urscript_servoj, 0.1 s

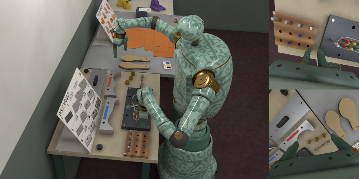R joints 86 72 -67 105 133 -126 116, 454 -402 194, 0 0 -100, -63 -77 0, 110. L joints 57 48 -57 128 118 -134 107, 384 204 85, 0 0 -100, -21 -98 0, 23. Torso joints 287. Base. Camera 632 1392 1262, -13 -78 -61, -99 13 4
servoj([1.4977, 1.2553, -1.1648, 1.8409, 2.3251, -2.2019, 2.0326]) # right
rq_move(0) # right
servoj([1.0031, 0.8335, -0.9896, 2.2383, 2.0575, -2.3398, 1.8641]) # left
rq_move(202) # left
set_torso([0.287])
set_base([0.000, 0.000, 0.0000])

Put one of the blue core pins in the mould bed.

servoj([1.5024, 1.2562, -1.1651, 1.8421, 2.3300, -2.2070, 2.0365]) # right
servoj([0.9333, 0.8936, -0.8803, 2.1490, 2.0208, -2.3150, 1.6706]) # left
set_torso([0.285])
set_base([0.000, 0.000, -0.0004])
